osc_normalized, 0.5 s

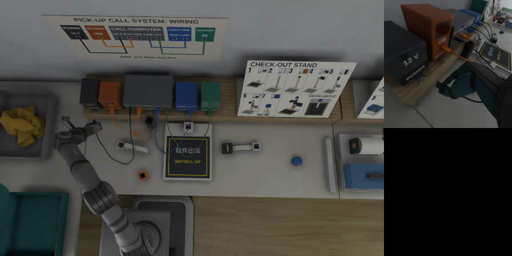R 553 252 109, 44 28 -85, 19 -96 -22, 2, tips 14 28 105, 13 47 106, 6 38 53. Base. Camera 272 -198 1314, 22 0 -98, 2 -100 0

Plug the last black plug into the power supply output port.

[0.149, 0.047, 0.131, 0.335, 0.111, -0.199, 1.00, 0.000, 0.000, 0.000, 0.000, 0.000, 0.000, 0.000, 0.000, 0.000, 0.000, 0.000, 0.000]
